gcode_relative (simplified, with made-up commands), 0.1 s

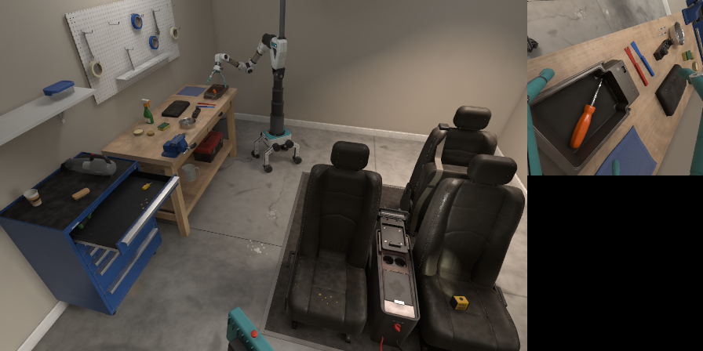R 638 -230 585, 43 44 -79, 90 -26 35, 175, tips 0 -123 184, 108 63 182, -109 64 181. Base. Camera 1513 2783 1748, -34 -72 -60, -90 43 0

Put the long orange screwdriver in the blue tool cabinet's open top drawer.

G91 G1 X-0.5 Y-6.3 Z-0.8 A-3.6 B1.0 C-0.4 S174.9
